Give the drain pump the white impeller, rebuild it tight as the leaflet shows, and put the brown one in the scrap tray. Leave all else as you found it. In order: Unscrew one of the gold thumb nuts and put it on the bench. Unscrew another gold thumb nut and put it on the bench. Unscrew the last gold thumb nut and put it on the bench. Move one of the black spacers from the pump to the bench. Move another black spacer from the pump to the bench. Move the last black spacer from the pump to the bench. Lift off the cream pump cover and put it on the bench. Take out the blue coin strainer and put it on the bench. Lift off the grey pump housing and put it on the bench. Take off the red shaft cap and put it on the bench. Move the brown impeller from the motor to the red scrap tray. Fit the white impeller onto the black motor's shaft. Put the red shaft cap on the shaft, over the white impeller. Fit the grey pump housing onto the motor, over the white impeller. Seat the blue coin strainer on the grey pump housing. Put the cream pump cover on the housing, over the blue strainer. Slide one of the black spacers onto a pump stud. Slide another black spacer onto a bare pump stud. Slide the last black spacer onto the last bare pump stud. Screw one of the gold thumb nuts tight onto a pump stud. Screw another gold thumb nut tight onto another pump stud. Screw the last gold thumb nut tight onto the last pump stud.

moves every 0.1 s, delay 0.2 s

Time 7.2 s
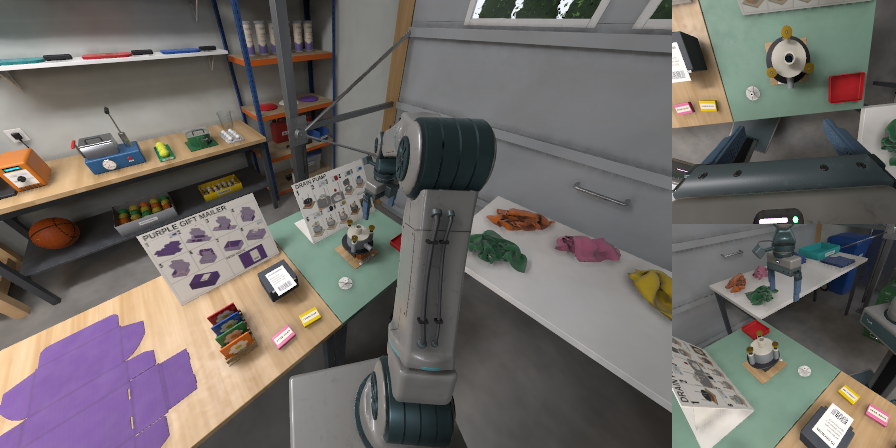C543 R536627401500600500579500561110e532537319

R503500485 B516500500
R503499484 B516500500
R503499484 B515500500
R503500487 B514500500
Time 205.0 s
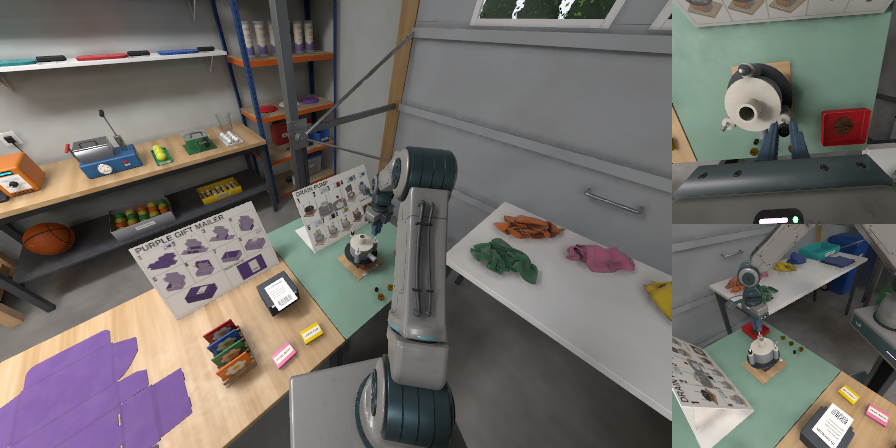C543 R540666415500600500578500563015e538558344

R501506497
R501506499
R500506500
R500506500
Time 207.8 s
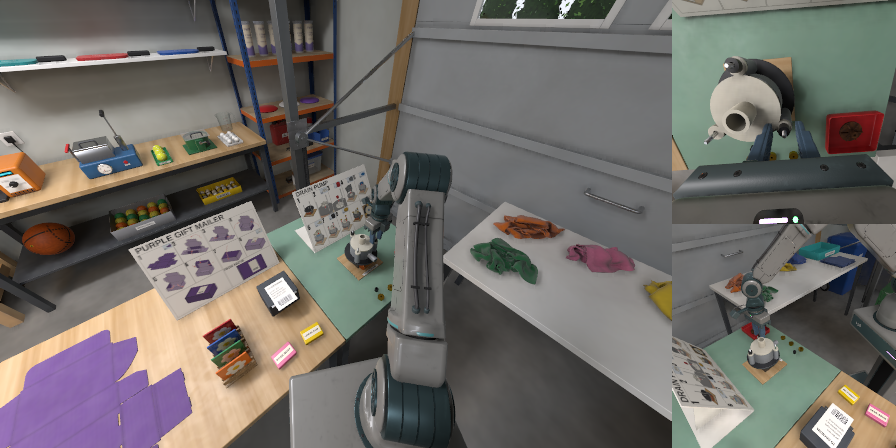C543 R541676414500600500578500563032e539562347

R500475495
R500469488
R500477476
R500492465
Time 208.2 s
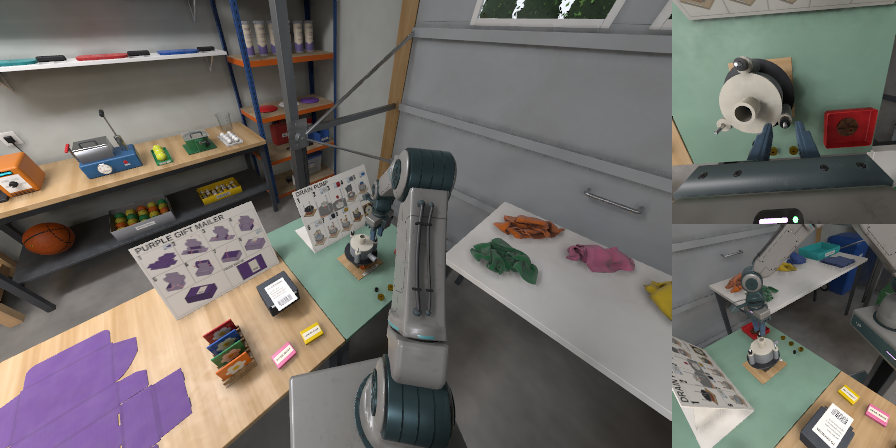C543 R541669413501600500578500563032e538559344

R500511458
R500523456
R500533457
R500536461
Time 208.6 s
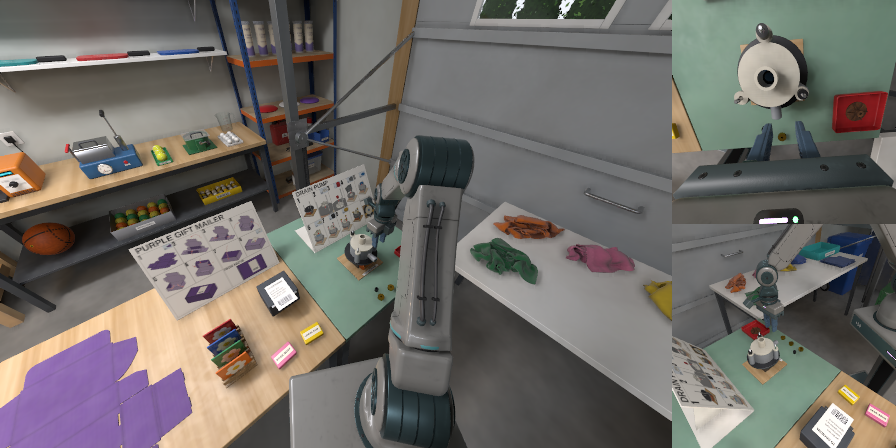C543 R541668399500600500578500563032e538550336

R500539464
R500541467
R499543471
R499541476
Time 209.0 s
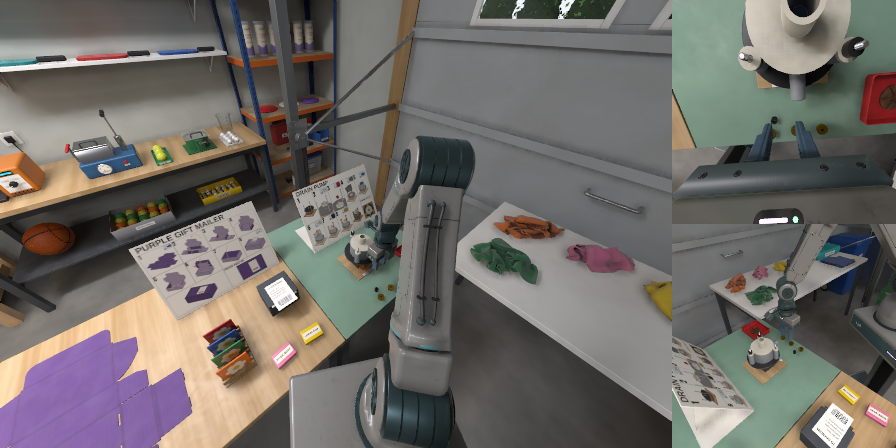C543 R541683383500600500578500563032e539550336

R500532485
R501521493
R500510498
hold
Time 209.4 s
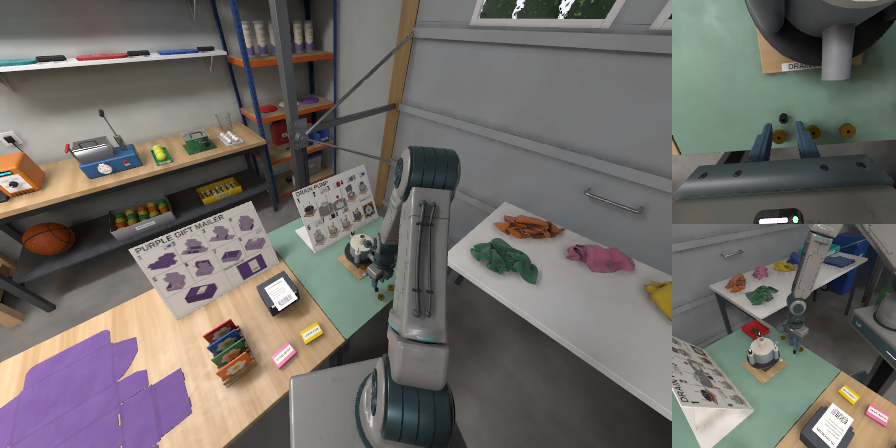C543 R540698375500600500577500563032e539557343

hold
hold
R500504500
R500508500
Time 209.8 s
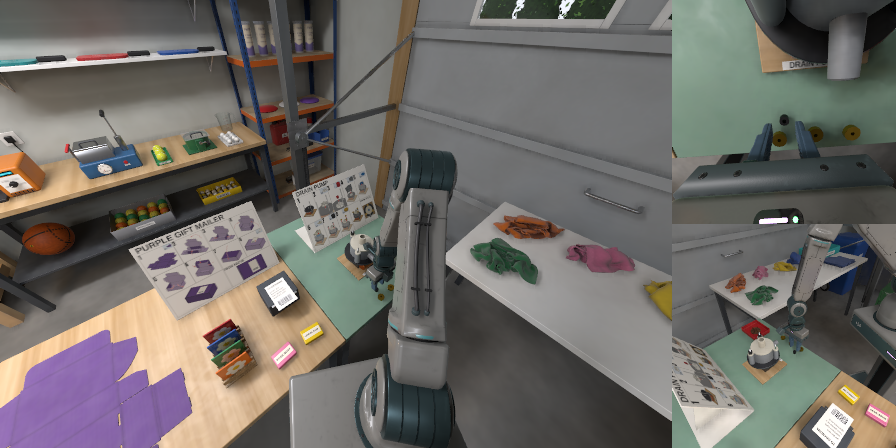C543 R540699375500600500578500563032e539559345

R500514500
R501517500
R500517500
R500512500
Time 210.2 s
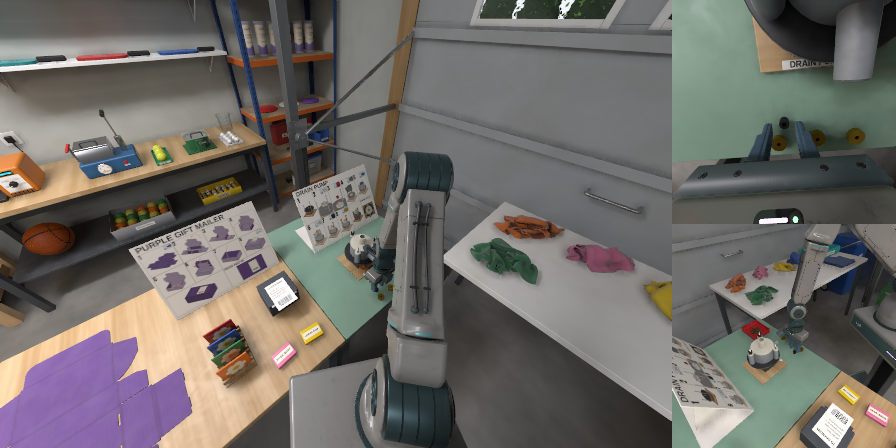C543 R540703375500600500578500563032e539561346

R500506500
hold
hold
R500500500500500500468
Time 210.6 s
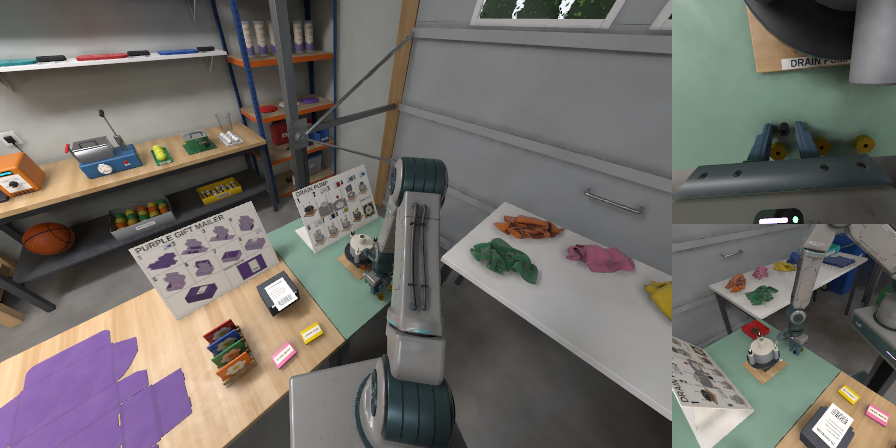C543 R541708375500600500577500563032e539565350

hold
hold
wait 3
R500496500
R500490500
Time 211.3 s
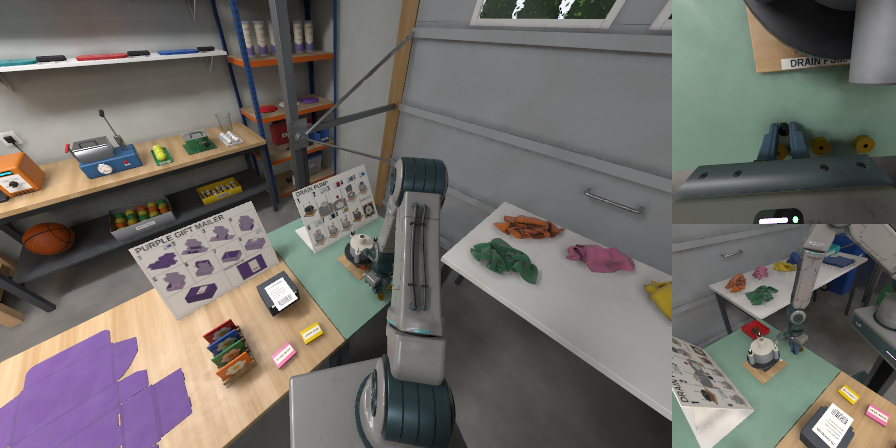C543 R541708375500600500577500563015e539565350

R498476501
R496462504
R493453509
R489452514
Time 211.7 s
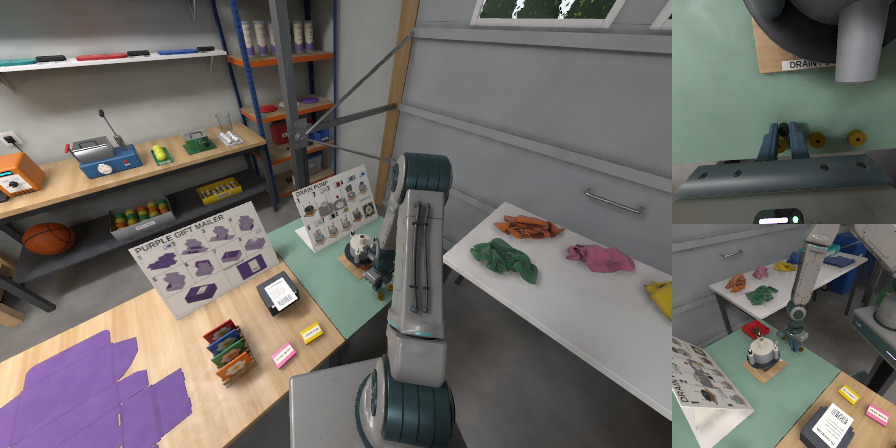C543 R540701375500600500577500563015e539562347

R485454520
R481456523
R478460527
R476464529
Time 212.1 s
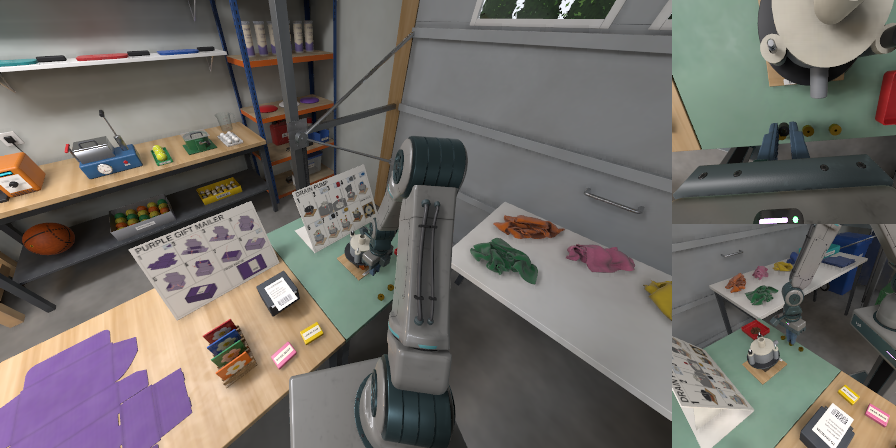C543 R535682381500600500578500563015e536550336

R475469532
R475475531
R480487524
R487497516
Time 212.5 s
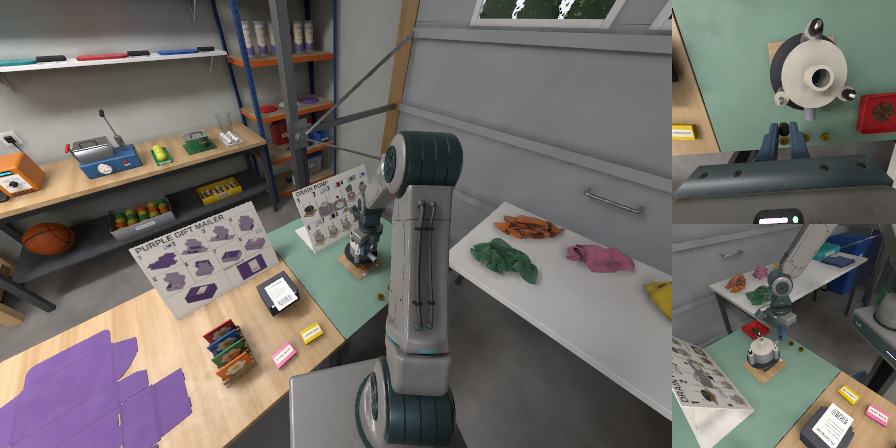C543 R526668393501600500578500563015e531546332

R494502508
hold
hold
hold
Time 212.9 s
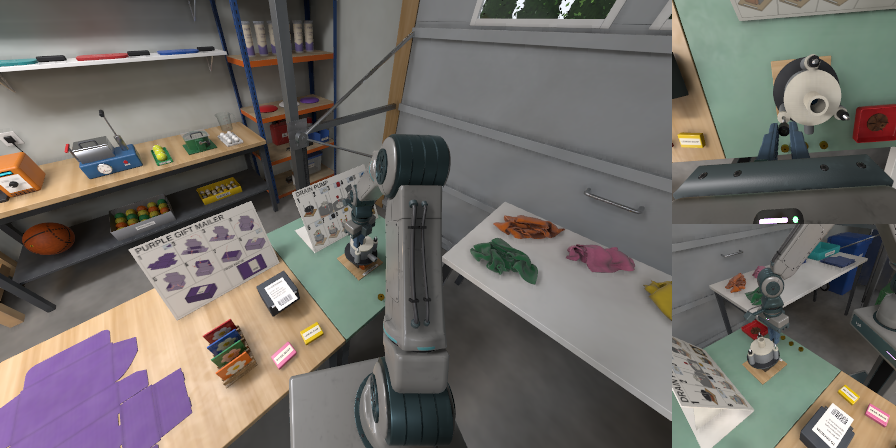C543 R521666399500600500578500563015e528548335

hold
R501501500
R501503499
R501505499
R501506499
R501506499
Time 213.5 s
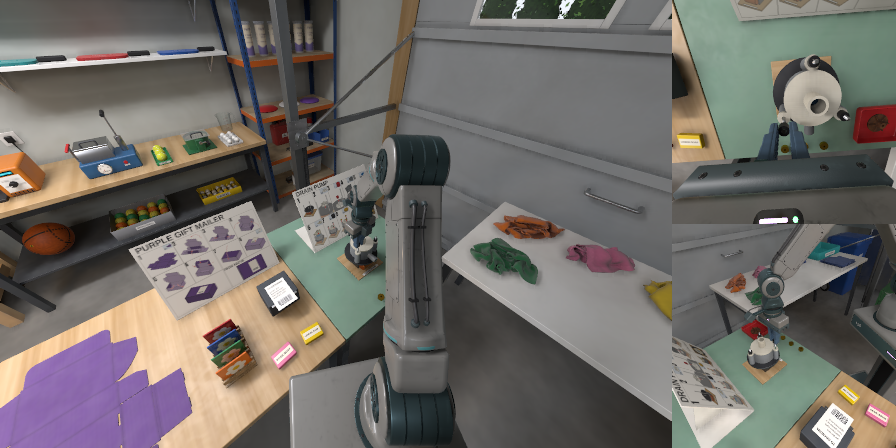C543 R521667399500600500578500563015e529549335

R501506499
R500506500
R500506500
R500506500
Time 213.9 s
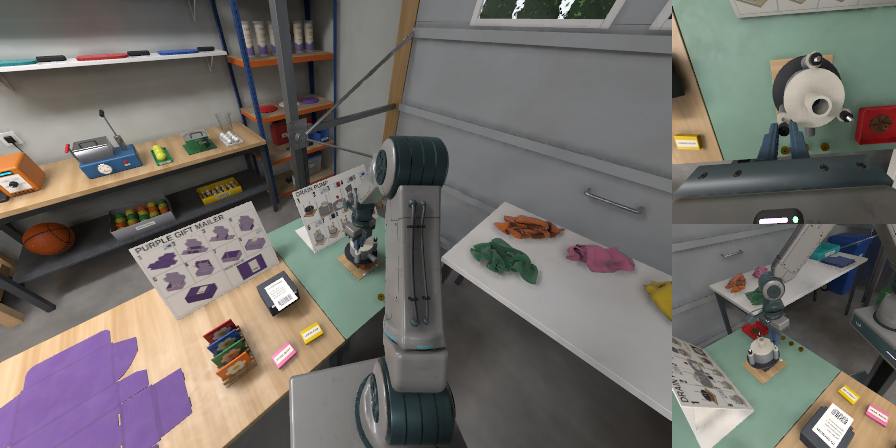C543 R521669398500600500578500563015e529550336

R500506500
R500506500
R500506500
R500506500
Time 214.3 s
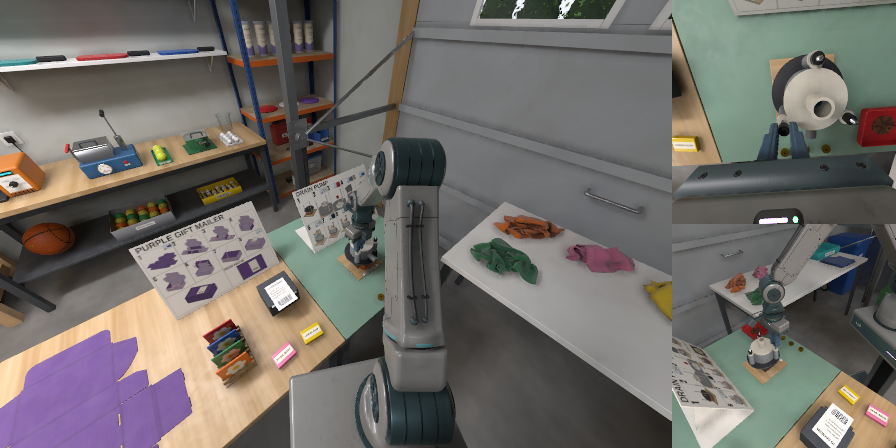C543 R521672398500600500578500563015e529551338

R500506500
R500506500
R500506499
R500506499
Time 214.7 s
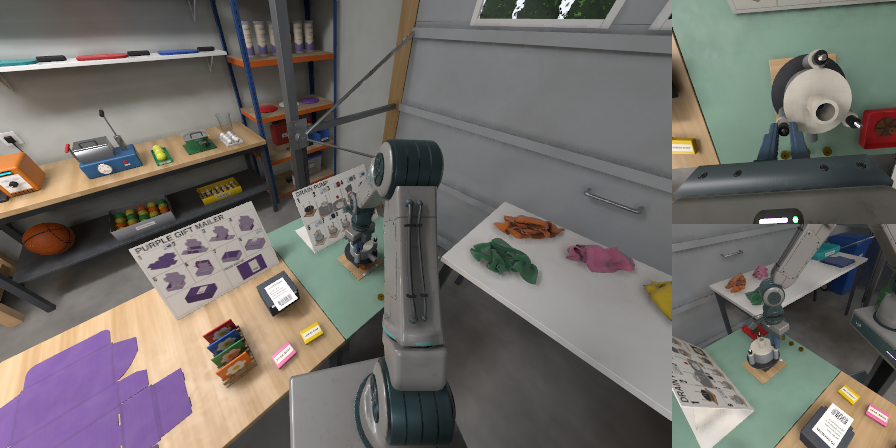C543 R521674399500600500578500563015e528552339

R500505500
hold
hold
R500500501
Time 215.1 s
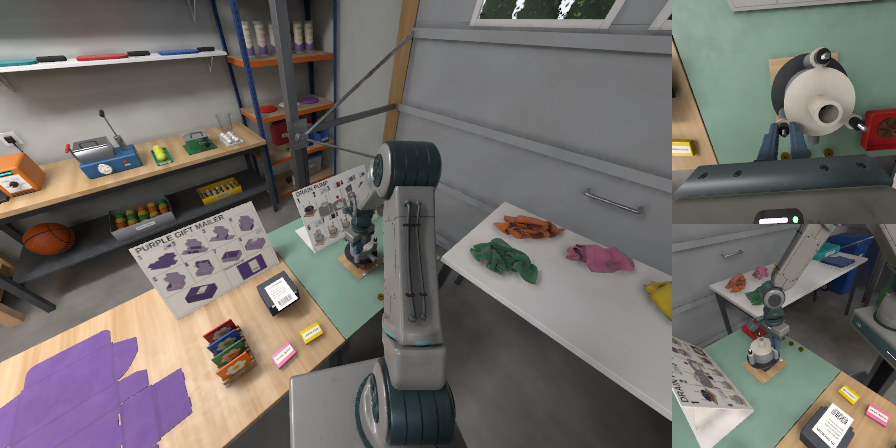C543 R521676399500600500578500563015e528553340

hold
hold
hold
hold
hold
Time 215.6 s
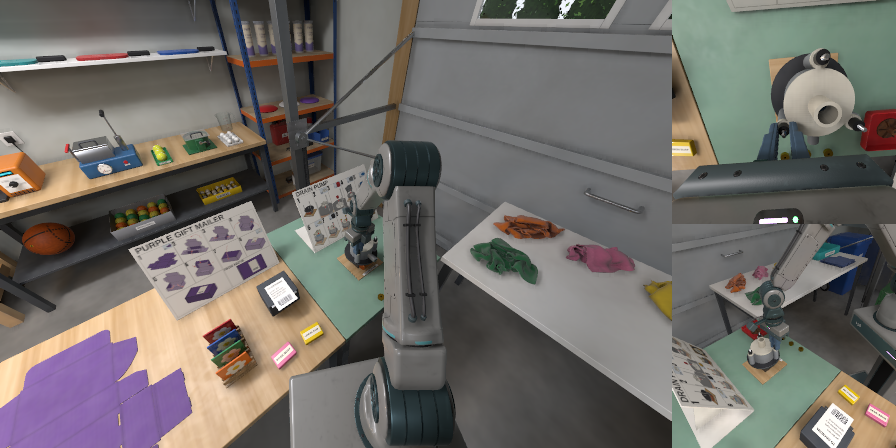C543 R521676399500600500578500563015e528553340

R500500500500500500517
hold
hold
hold
R501496499
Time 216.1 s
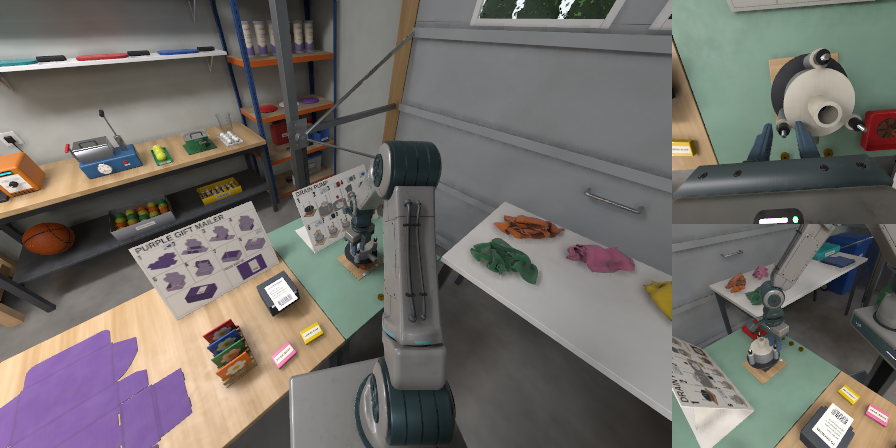C543 R521676399500600500578500563032e528553340

R501490500
R506487496
R515491490
R527499483500500500510
R537508477
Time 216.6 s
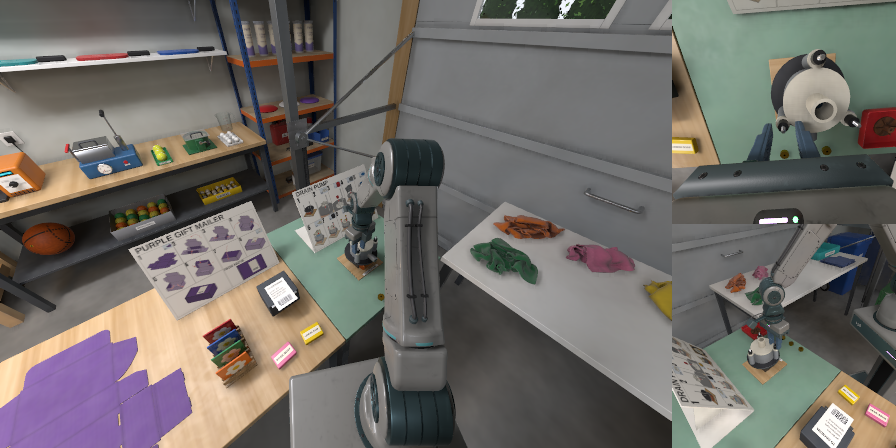C543 R522673398500600500577500563032e529551338

R541516474
R542521473
R540526474
R538531476
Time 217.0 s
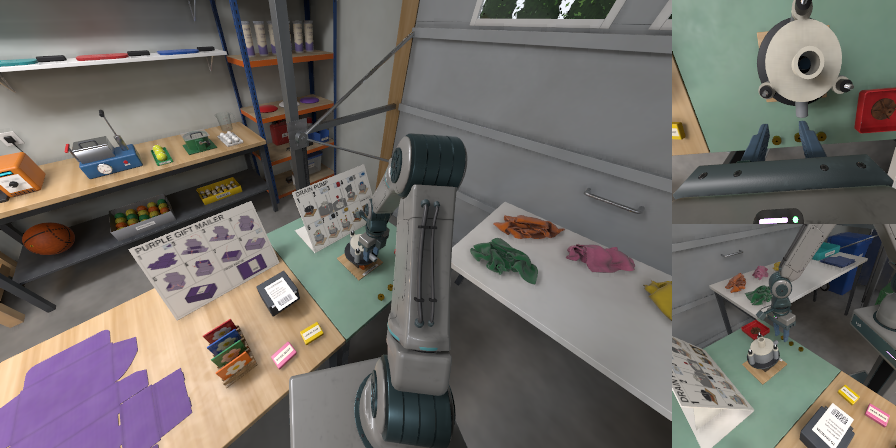C543 R535675390500600500578500563042e536548335

R533535479
R526539483
R518536488
R509528493
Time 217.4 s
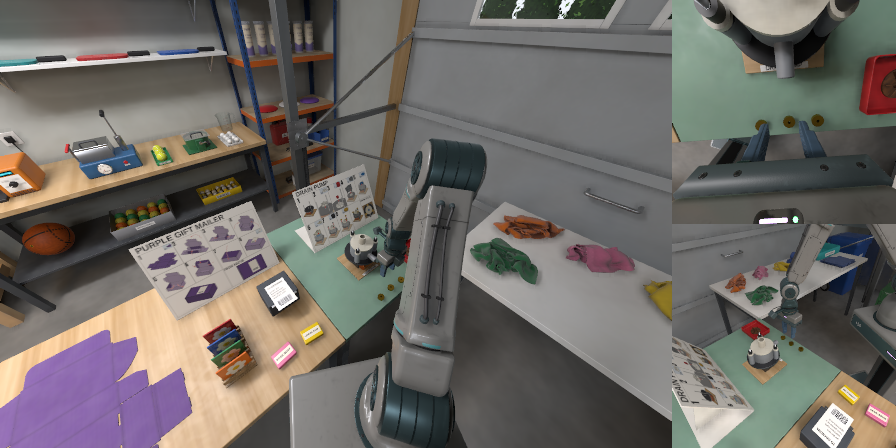C543 R550687380500600500577500563042e545552337

R503517497
hold
hold
hold
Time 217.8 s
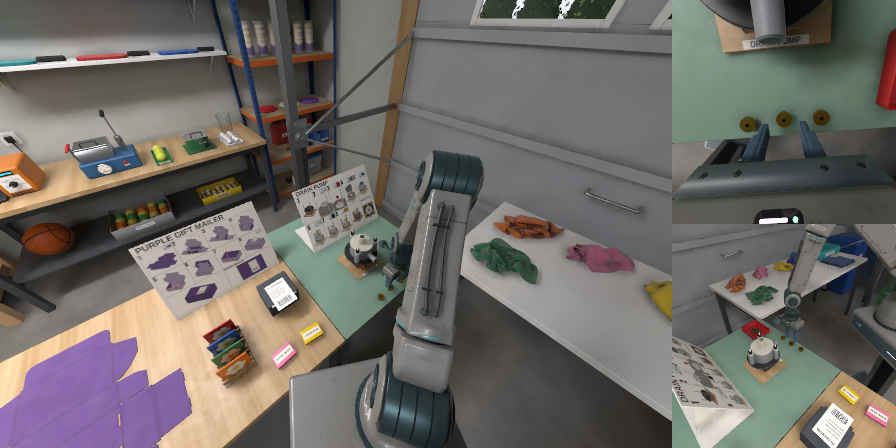C543 R555699376500600500577500563042e550560343

hold
R500504500
R500509500
R500515500
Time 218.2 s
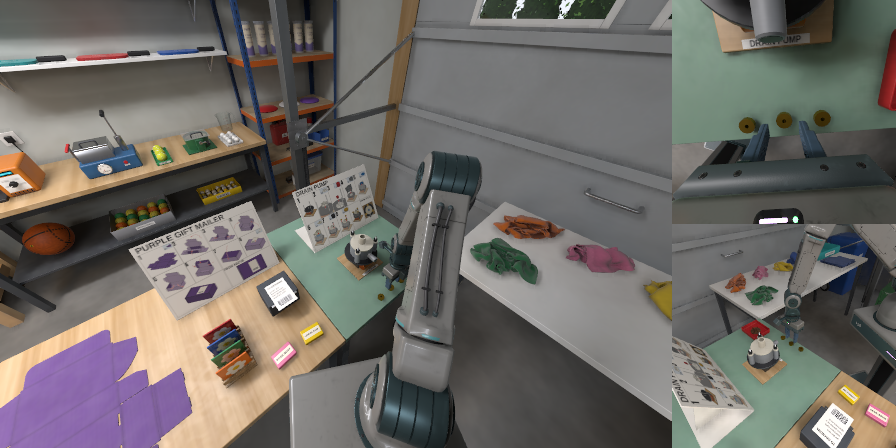C543 R555699376500600500577500563042e550560343

R500518500
R500517500
R500512500
R500506500
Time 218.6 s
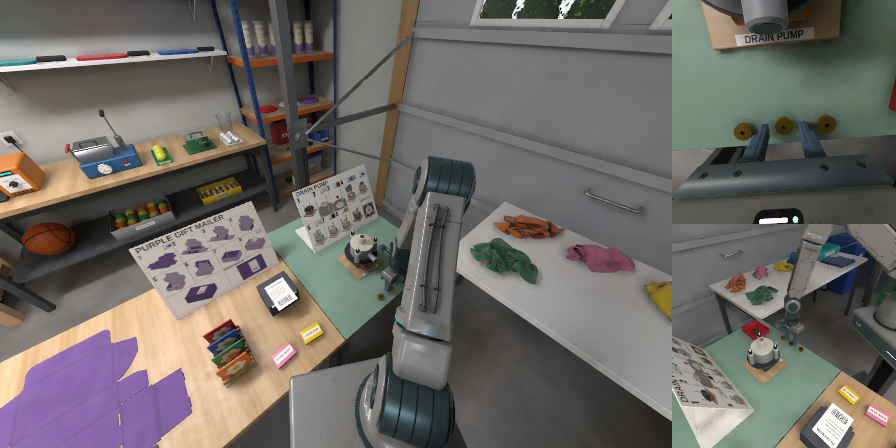C543 R555705376500600500577500563042e550564346

hold
hold
R500500500500500500460
R500500500500500500460
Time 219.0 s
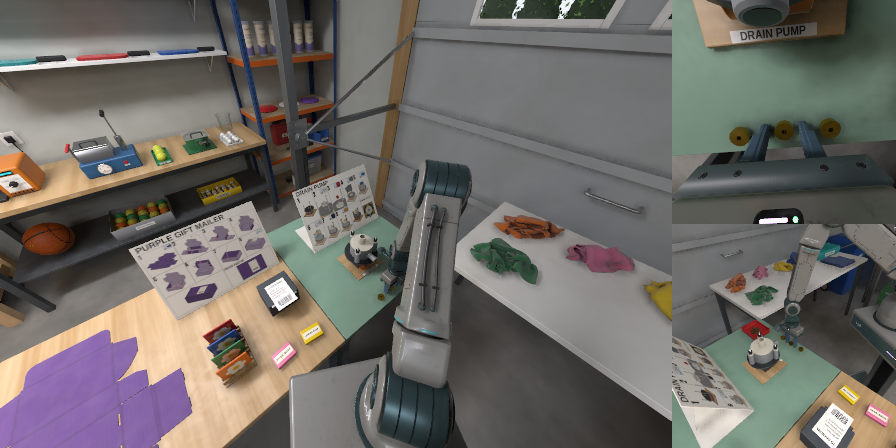C543 R555708376500600500577500563042e550567348

R500500500500500500476
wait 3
R500496500
R500489500
R499473501
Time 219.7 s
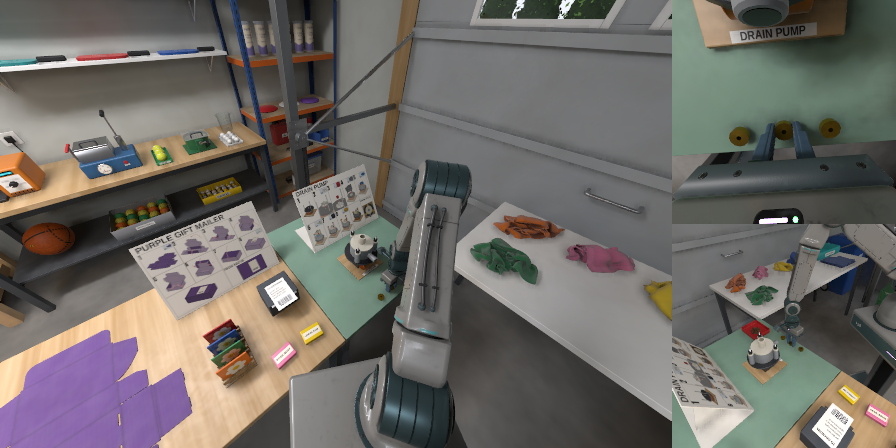C543 R555708376500600500577500563024e550567348

R497458504501497500500
R493447509501481500500
R489445513500464500500
R484447519500455500500
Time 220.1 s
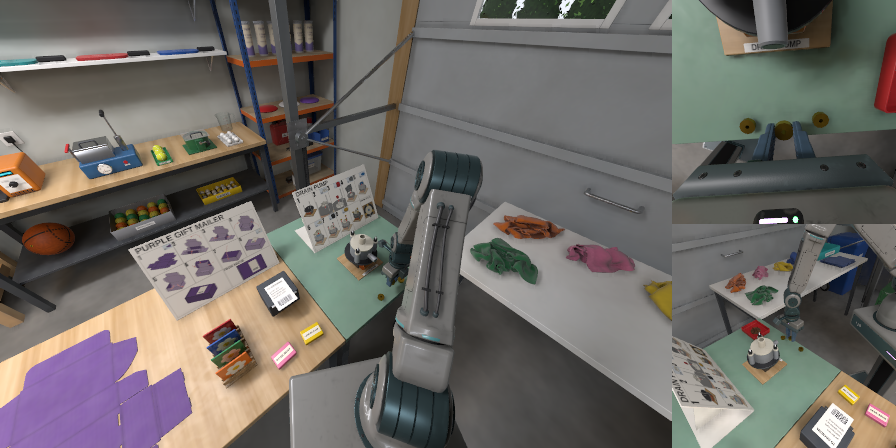C543 R554695378501600501575499566024e549559343

R479451525500454500500
R474458530500454500500
R470464535500453500500
R467471539500453500500
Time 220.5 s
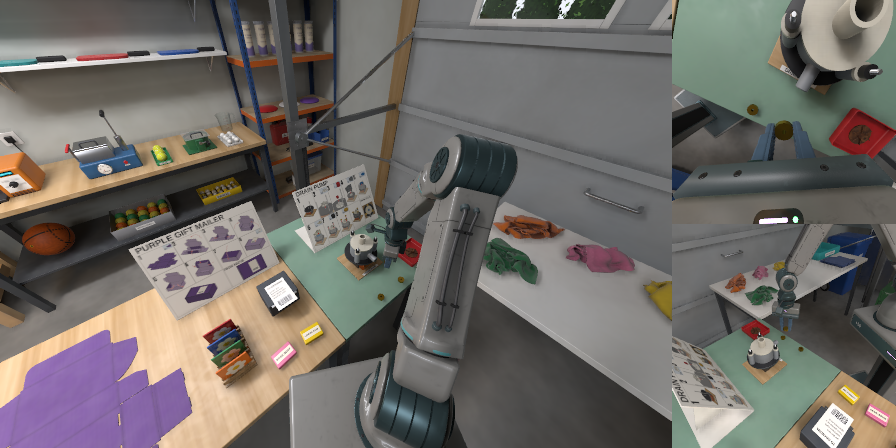C543 R547674386500600501523499597024e550548331

R464477541500454500500
R462485543500454500500
R462492544501454500500
R463500543501454500500
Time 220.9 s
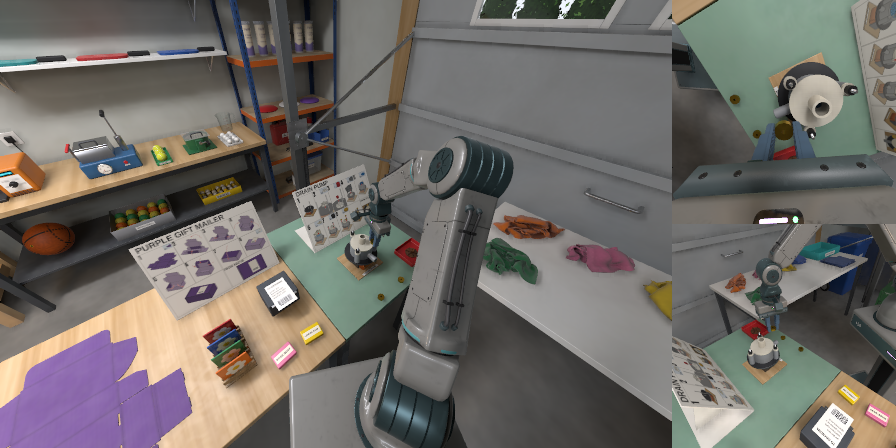C543 R534663401500600500459500591024e551550333

R465506540501457500500
R474511529501467500500
R485513517501478500500
R494508506501489500500
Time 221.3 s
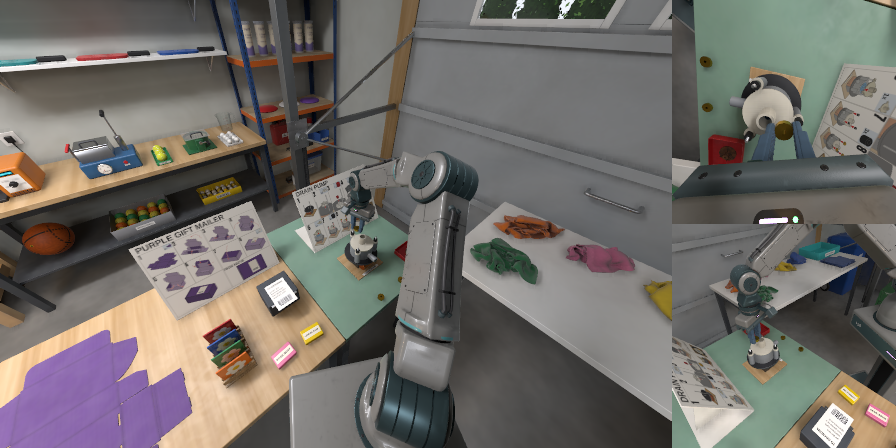C543 R519664418500600500413500550024e549562345

R499503502500496500500
hold
hold
hold
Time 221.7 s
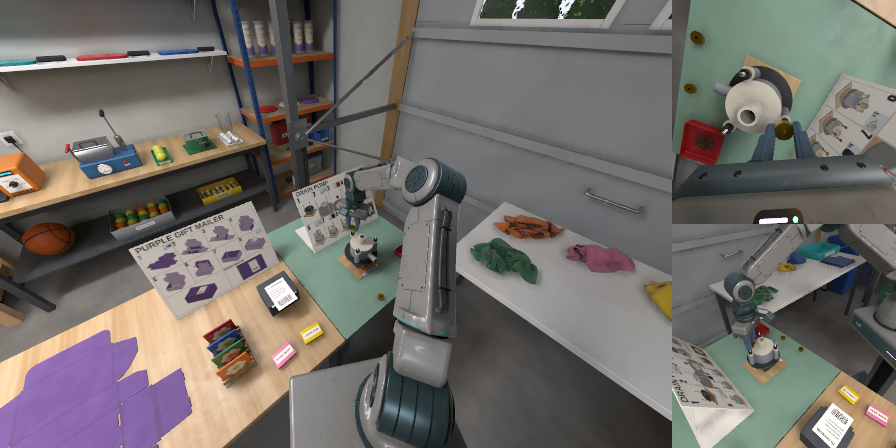C543 R517667421500600501407500536024e548568350

hold
R500500500
R500501501
R501503503
R502504504
R502504504
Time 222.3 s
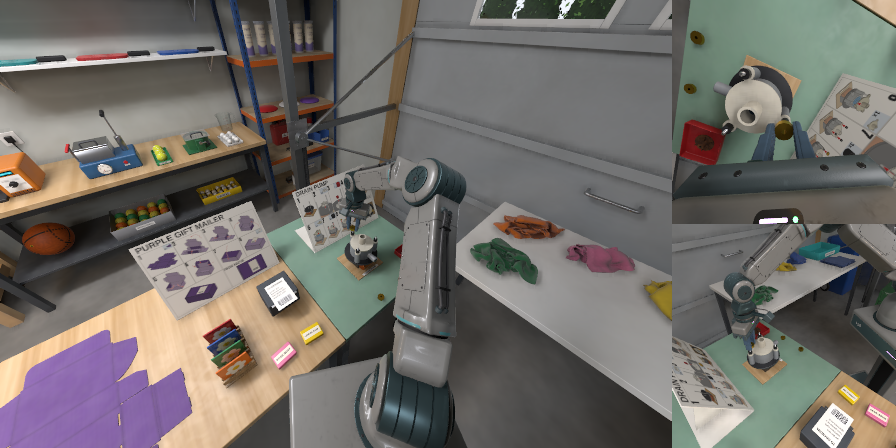C543 R517667422500600500407500537024e548568350

R501504504
R501505503
R501506501
R500506500
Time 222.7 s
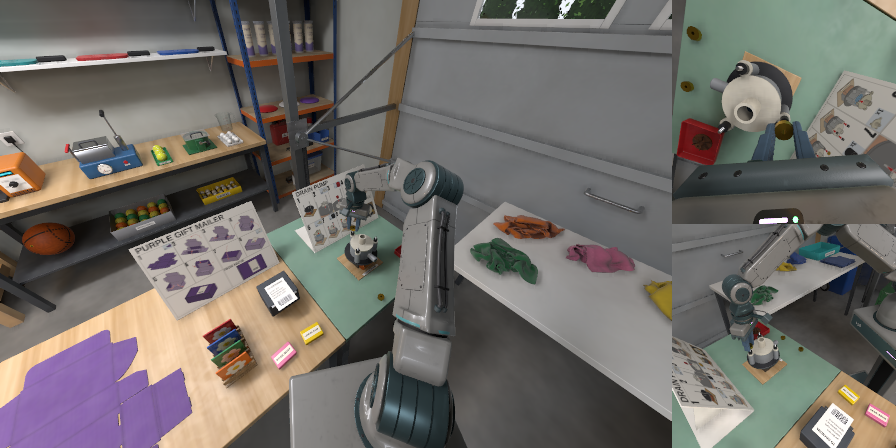C543 R517669423500600500407500537024e548570351

R500506500
R500506500
R500506500
R500506500
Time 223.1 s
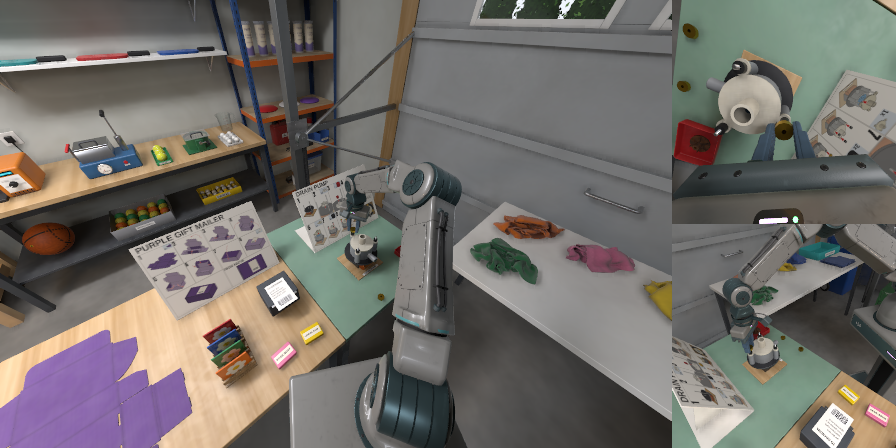C543 R518671424501600500407500537024e548571352

R500504500
R500500500
hold
hold
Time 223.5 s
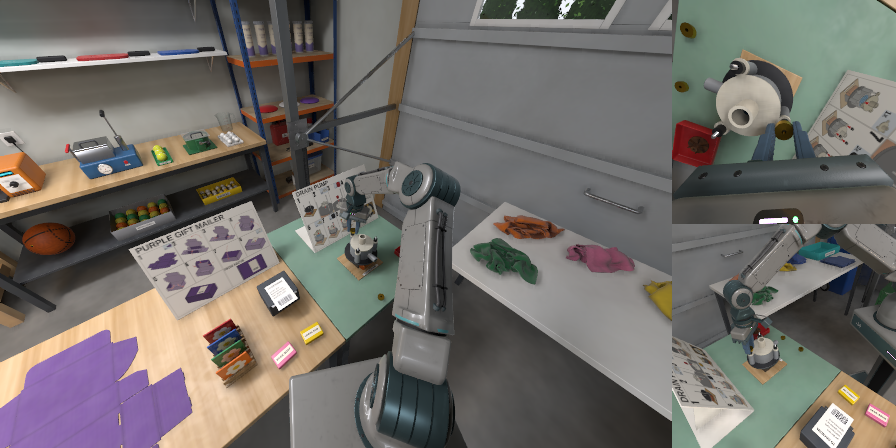C543 R517672424500600500407500537024e548572353

hold
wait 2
R500500500500525500500
R500500500500550500500
R500500500500563500500
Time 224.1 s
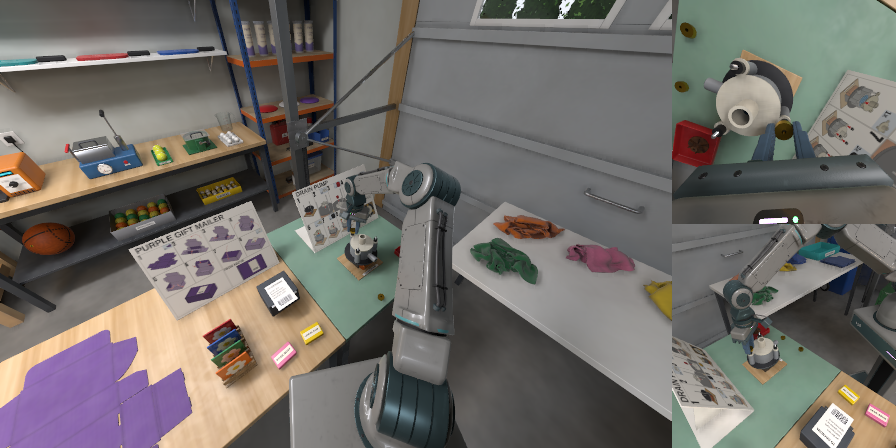C543 R517672423500600500408500539024e548572353

R500500500500563500500
R500500500500563500500
R500500500500564501500
R500501500500564501500
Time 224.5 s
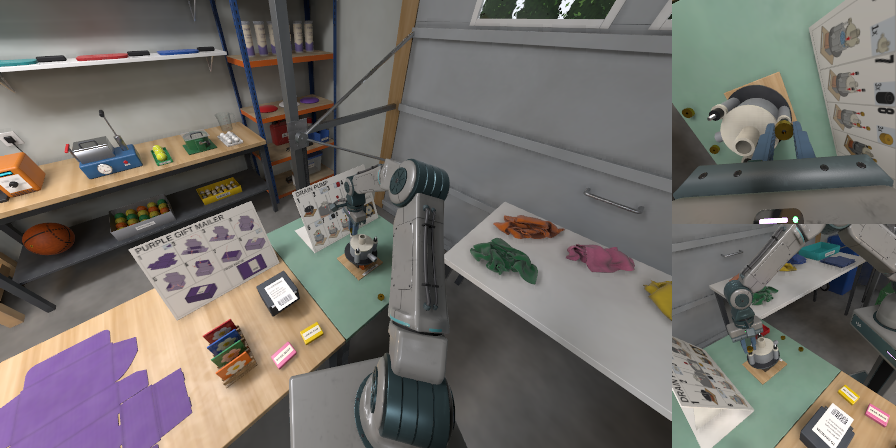C543 R517672423501600501469500595024e541569352

R500501500500564501500
R500501500500563500500
R500501500500563500500
R500501500500564501500
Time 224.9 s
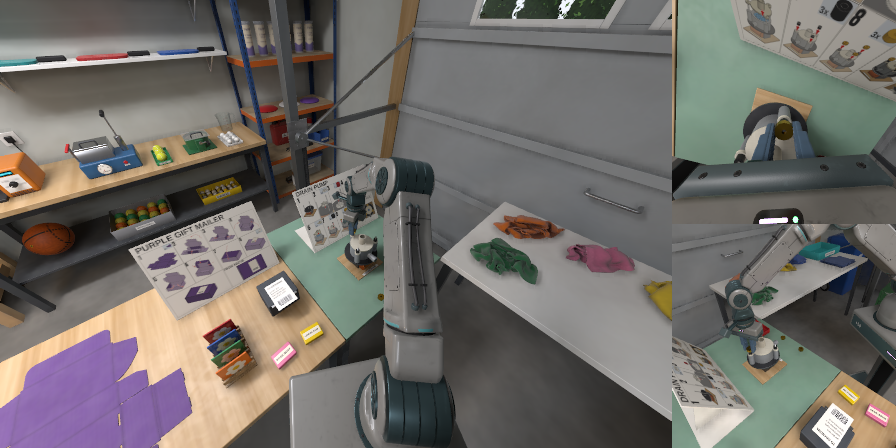C543 R517672423500600501555499583024e533566351

R500501500500564501500
R500501500500564501500
R500501500500564501500
R500501500500564501500
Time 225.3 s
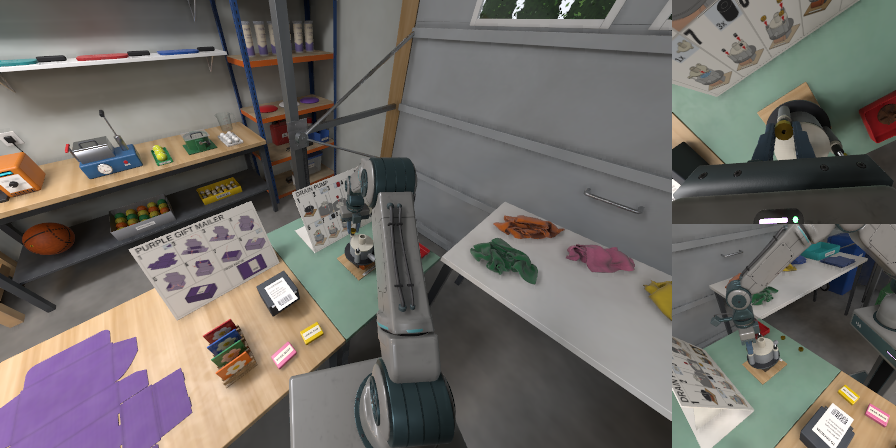C543 R517672423501600501600499509024e525565350

R501501500500563501500
R501501500500563501500
R501502500500564501500
R501502500500564501500
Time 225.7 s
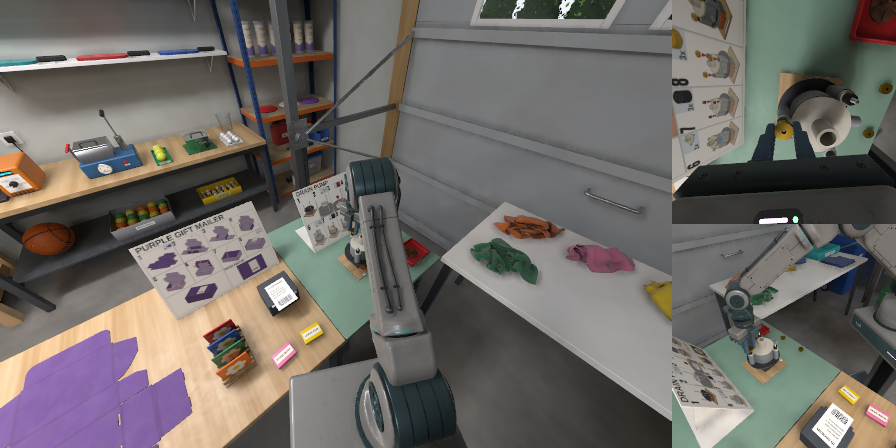C543 R518672423501600501570500428024e516566350

R501502500500564500500
R501502500500564500500
R501502500500564500500
R501502500500564500500
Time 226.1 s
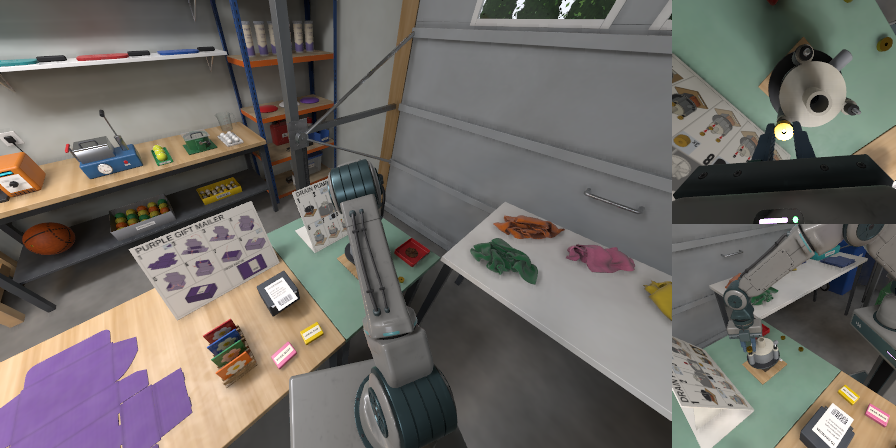C543 R517672424500600501487501401024e508568349

R501502500500559500500
R501502500500539500500
R501502500500516500500
hold
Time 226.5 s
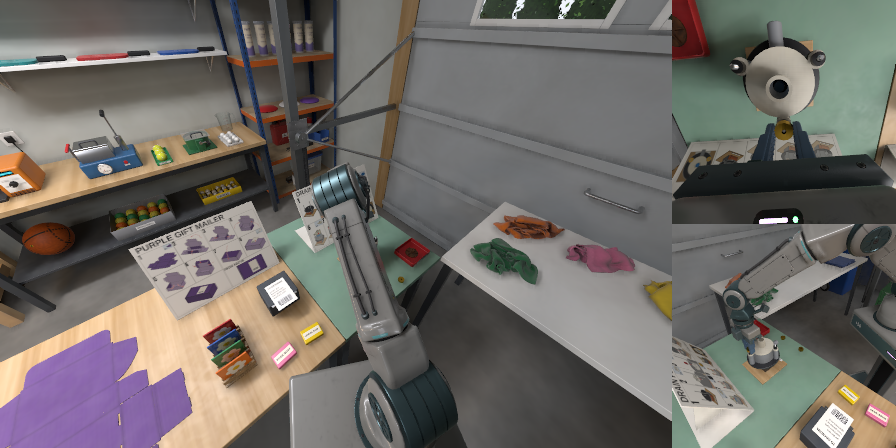C543 R517672424500600501417501444024e500571349

hold
R500500500
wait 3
R500500500500500500510
hold
hold
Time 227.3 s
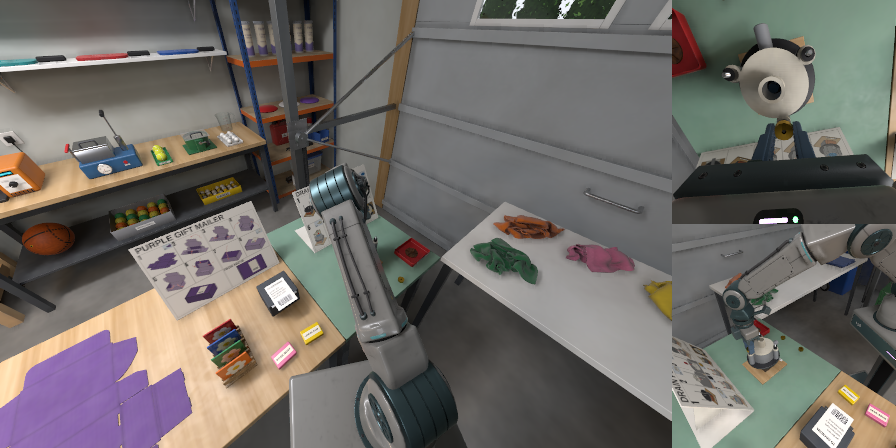C543 R517672424500600501414501449024e499571349

hold
R501500500500498500500
R501501500500480500500
R501501500500456500500
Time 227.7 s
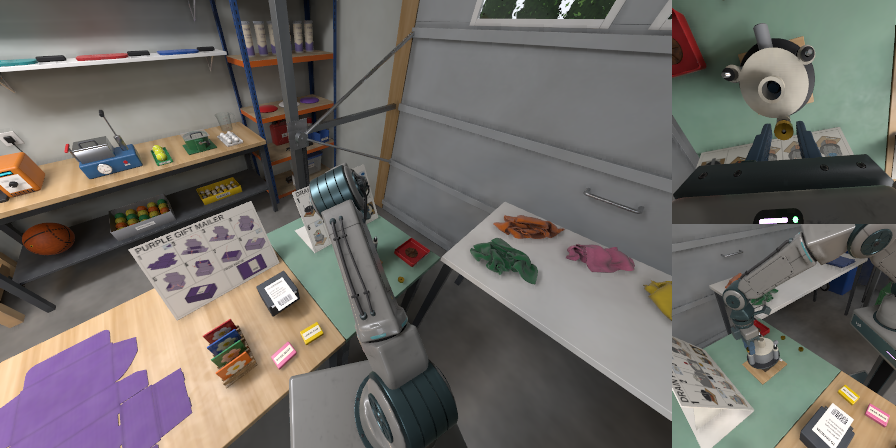C543 R517672424500600501414501449034e499571348

R500501500500441500500
R500500500500437500500
R500500500500436500500
R500499500500436500500
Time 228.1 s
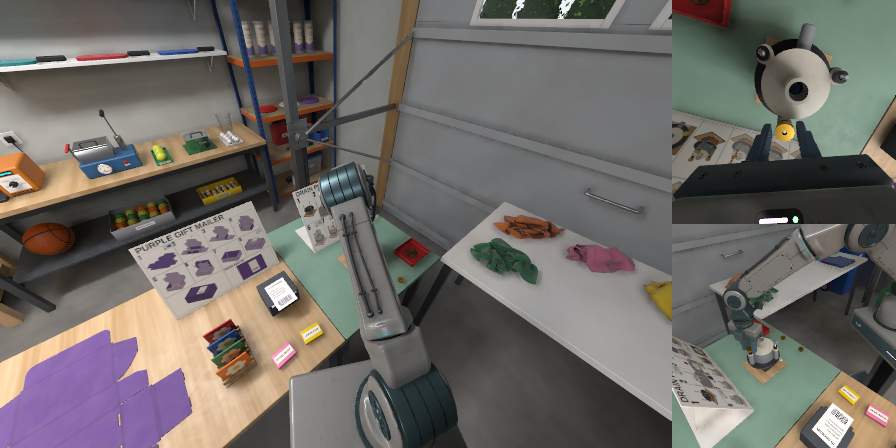C543 R517673424500600501458501409034e503570349

R500500500500436499500
R500500500500436499500
R500500500500436500500
R500499500500436500500
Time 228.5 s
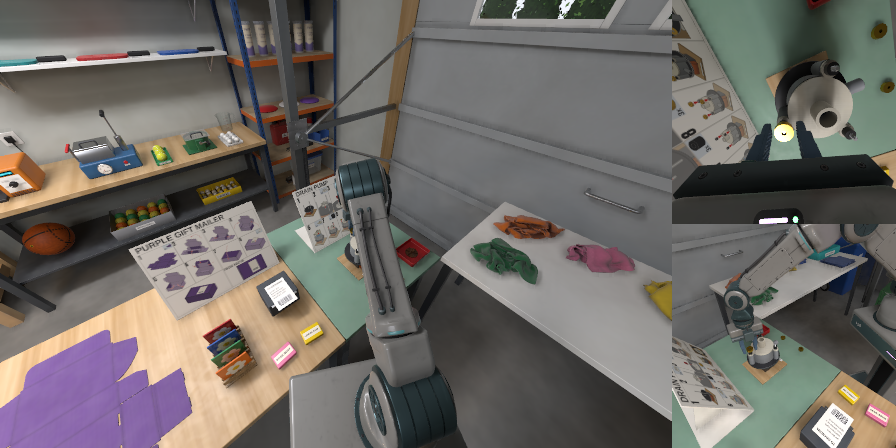C543 R517673424501600501545500411034e511567349

R500500500500437500500
R499500500500437500500
R500500500500436500500
R501500500500436499500
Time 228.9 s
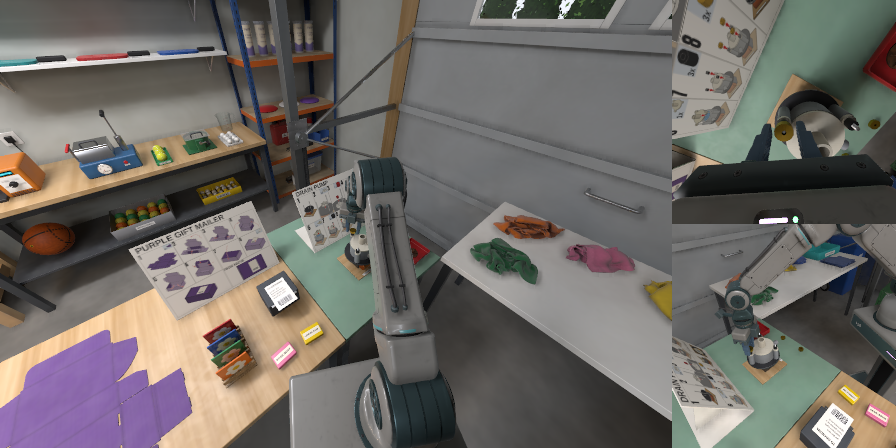C543 R517673424500600501598500480034e520566350

R500500499500436499500
R499500499500437500500
R500500500500437500500
R501500500500436500500
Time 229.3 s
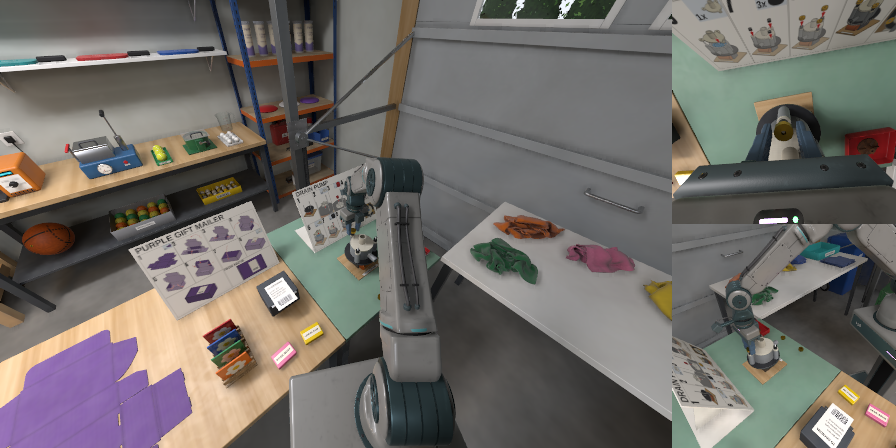C543 R517673423501600501577499564034e528566351

R500500500500436499500
R500499500500437500500
R500499500500437500500
R501500500501436500500
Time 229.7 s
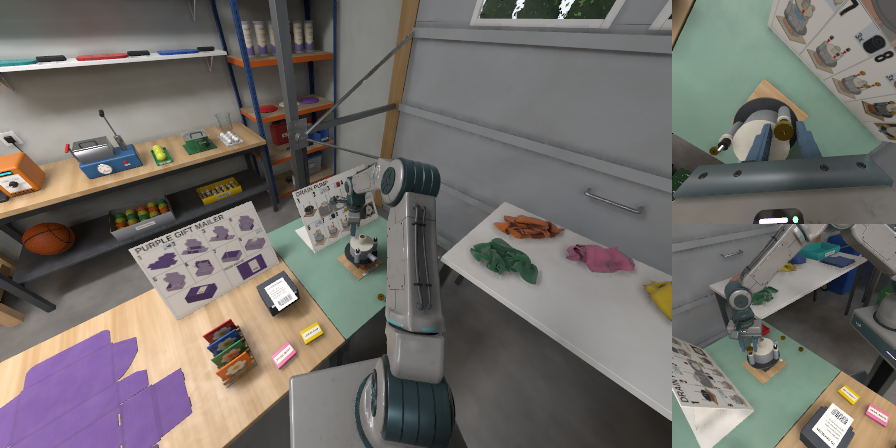C543 R517673423501600501498499600034e536567351

R500500500501436500500
R500500500500438500500
R500500500500457500500
R500500500500480500466
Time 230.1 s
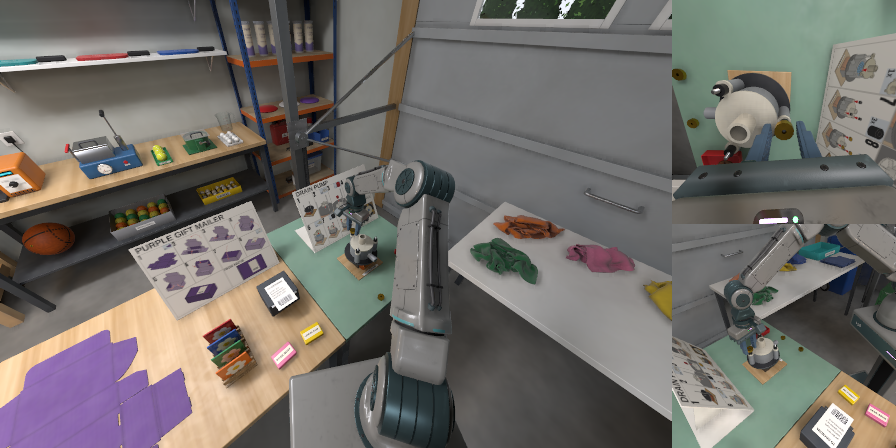C543 R517672423500600501421500561034e544570352

hold
hold
hold
R500500500500502500500
